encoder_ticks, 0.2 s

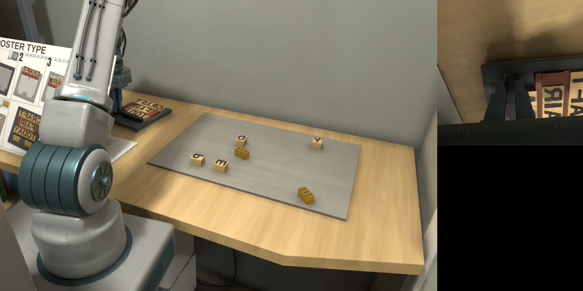R joints -5 40 28 91 -20 52 -35, 573 240 44, 2 4 -100, 96 -27 0, 11. Torso joints 484. Base. Camera -306 -354 503, 83 24 -51, 28 -96 2
1986,2507,2363,3081,1820,2640,1649,11,484,0,0,2048

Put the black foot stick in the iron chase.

1982,2512,2358,3082,1816,2636,1651,7,484,0,0,2048
